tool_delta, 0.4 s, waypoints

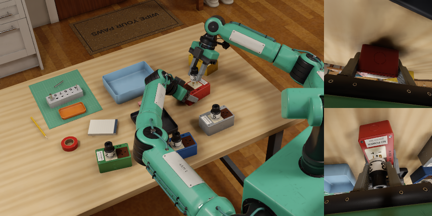R 68 1147 1435, -38 87 -32, 63 -1 -78, 35. L 39 1219 1404, 54 71 44, -63 0 77, 70. Base. Camera 1242, -4 67 74, 100 5 0

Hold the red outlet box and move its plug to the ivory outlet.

R510499518500500500490 L503500503500500500490 B500500500
